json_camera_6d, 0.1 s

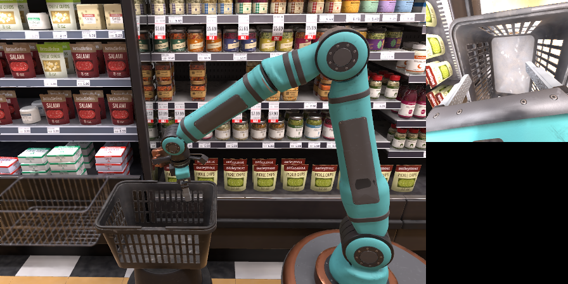R -100 168 1121, 11 79 61, 15 59 -79, 110. Camera 1328, -1 -90 -43
{"arm": {"position": [-0.100, 0.168, 1.121], "rotation": [0.983, -0.178, 0.049, 0.146, 0.590, -0.794], "gripper": 0.110}}

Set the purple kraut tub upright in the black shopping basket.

{"arm": {"position": [-0.086, 0.093, 1.125], "rotation": [0.917, -0.391, 0.075, 0.343, 0.682, -0.645], "gripper": 0.110}}
